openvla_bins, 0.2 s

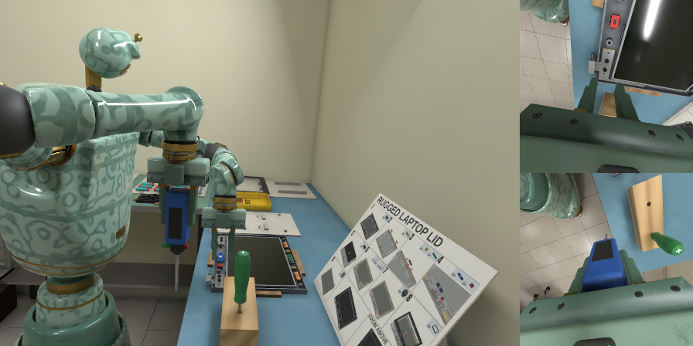R -162 89 694, -7 98 20, 100 8 -3, 42. L -98 213 906, -5 100 -1, 100 5 6, 28. Base. Camera 488, 7 -97 -21

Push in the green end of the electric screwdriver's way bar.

142 123 163 128 128 128 74 129 110 132 99 130 127 123 128 128 128
